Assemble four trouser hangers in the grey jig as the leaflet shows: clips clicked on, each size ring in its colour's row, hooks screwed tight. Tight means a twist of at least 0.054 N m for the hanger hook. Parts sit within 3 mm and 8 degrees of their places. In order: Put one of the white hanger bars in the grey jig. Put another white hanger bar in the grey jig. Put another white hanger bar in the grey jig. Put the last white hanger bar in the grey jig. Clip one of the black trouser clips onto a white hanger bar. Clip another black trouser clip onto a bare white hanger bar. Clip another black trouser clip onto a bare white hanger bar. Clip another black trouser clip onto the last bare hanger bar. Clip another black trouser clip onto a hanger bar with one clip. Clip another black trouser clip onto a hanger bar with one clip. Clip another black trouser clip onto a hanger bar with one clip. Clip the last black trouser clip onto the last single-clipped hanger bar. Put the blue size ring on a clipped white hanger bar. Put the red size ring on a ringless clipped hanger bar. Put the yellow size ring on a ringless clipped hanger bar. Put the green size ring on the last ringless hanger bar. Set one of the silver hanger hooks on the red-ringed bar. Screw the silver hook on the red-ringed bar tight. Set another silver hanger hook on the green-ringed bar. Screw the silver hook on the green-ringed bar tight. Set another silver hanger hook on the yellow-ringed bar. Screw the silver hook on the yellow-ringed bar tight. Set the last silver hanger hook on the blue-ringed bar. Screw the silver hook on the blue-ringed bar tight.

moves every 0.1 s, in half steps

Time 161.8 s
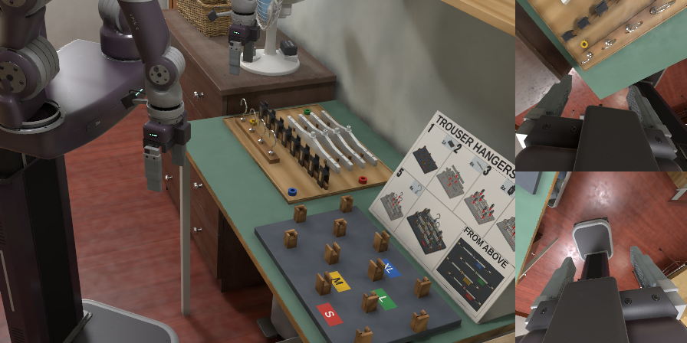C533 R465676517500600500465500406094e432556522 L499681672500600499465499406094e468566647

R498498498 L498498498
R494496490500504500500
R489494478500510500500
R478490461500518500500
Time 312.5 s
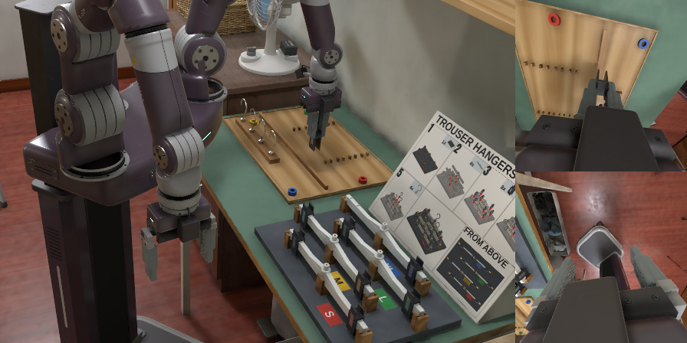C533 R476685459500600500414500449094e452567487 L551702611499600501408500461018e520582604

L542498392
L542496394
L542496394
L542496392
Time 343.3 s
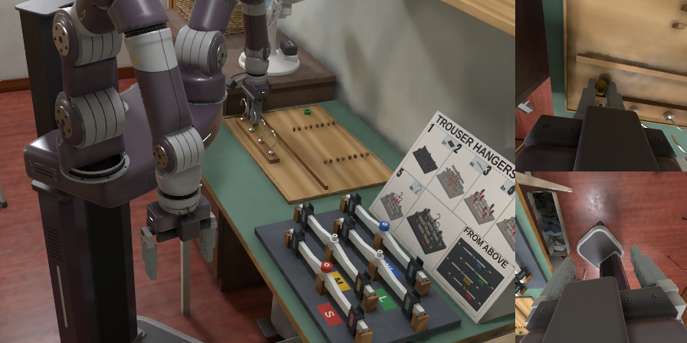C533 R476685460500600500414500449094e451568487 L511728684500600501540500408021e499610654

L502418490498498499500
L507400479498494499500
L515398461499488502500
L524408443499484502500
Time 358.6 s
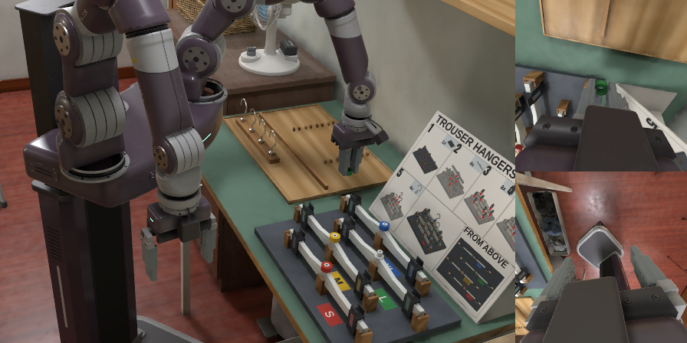C533 R476685459500600500414500449094e452567486 L568709579500600501592500539021e533591586

L511488389
L513490389
L512490391
L510490390
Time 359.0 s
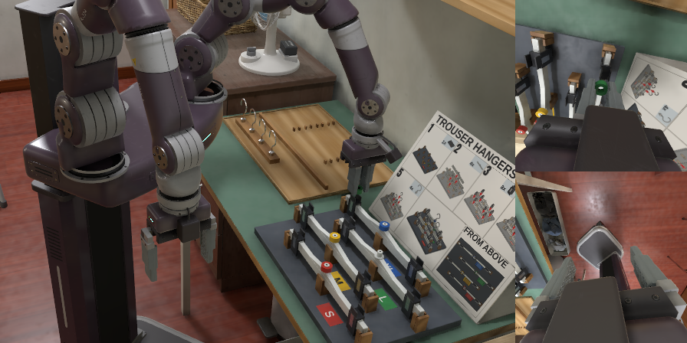C533 R476685459500600500414500449094e452567486 L570707556500600501592500539021e532593573

L511490389
L513490389
L512490391
L510490390
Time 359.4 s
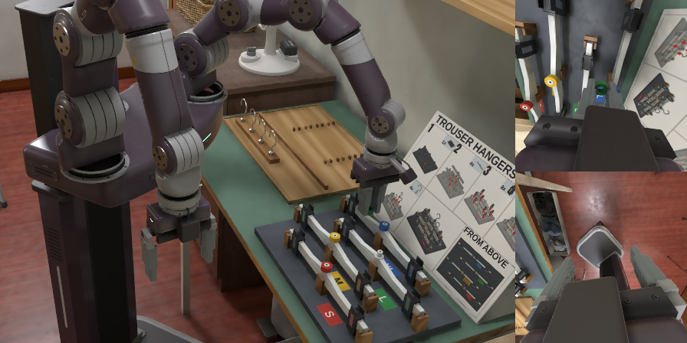C533 R476685459500600500414500449094e452567486 L572705533499600501592500539021e531597560

L510490390
L512494396
L511500404
L507510431
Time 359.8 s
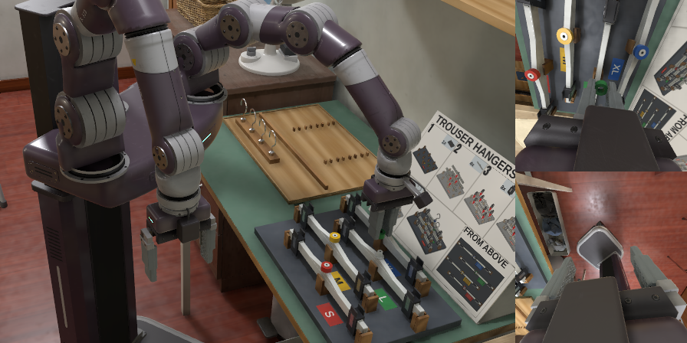C533 R476685459500600500414500449094e452567486 L574705512499600501592501539021e531606549

L504516462
L500512485
hold
hold
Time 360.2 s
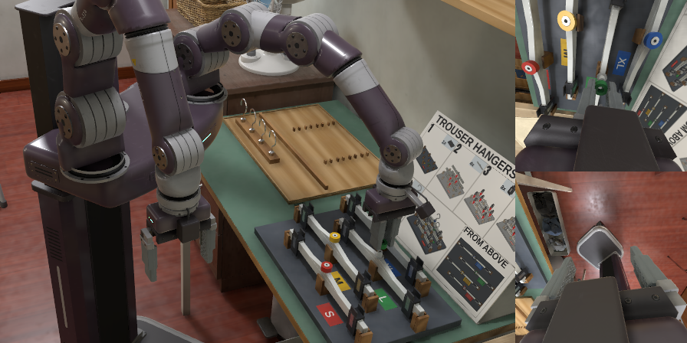C533 R476685459500600500414500449094e452567486 L575707508499600500592501539021e531610546

hold
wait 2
L500498504
hold
L500500504
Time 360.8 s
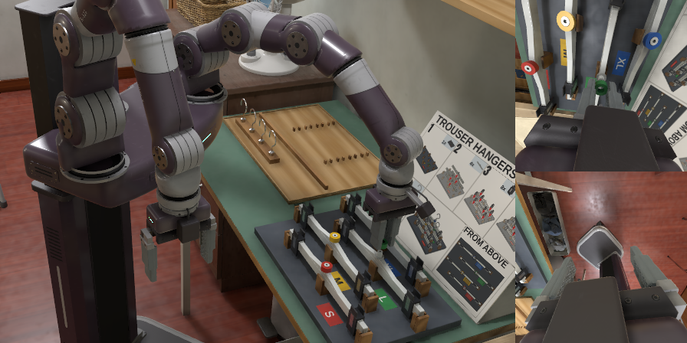C533 R476685459500600500414500449094e452567486 L575707508499600500592501539021e532610546

hold
hold
hold
L499506502
L499512502
